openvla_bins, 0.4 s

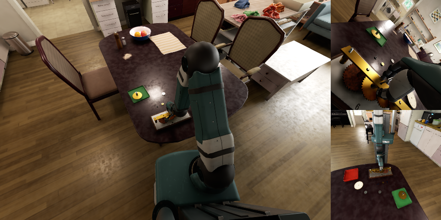R 40 18 915, 9 48 87, -40 -79 48, 20, tips 15 28 124, 24 63 126, 6 63 125. Base. Camera 863, 0 -54 -84

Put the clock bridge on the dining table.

128 125 123 128 128 128 10 129 136 125 128 123 126 127 124 126 128 128 128
